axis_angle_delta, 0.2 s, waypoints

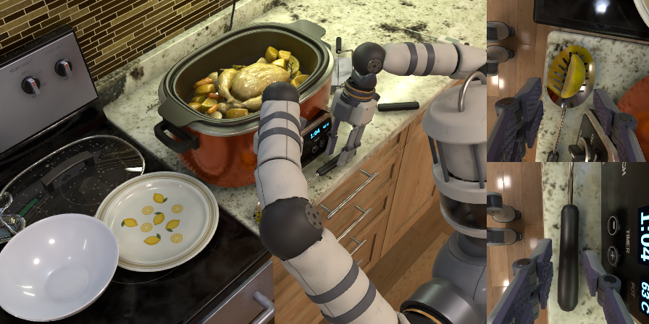R 433 -122 37, 1 31 -95, 100 -4 0, 32. L 438 83 86, 4 2 -100, 99 16 4, 53. Camera -76 625 941, 52 -46 -72, -70 -71 -5

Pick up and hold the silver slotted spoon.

right position: 0.0 -0.1 -0.3
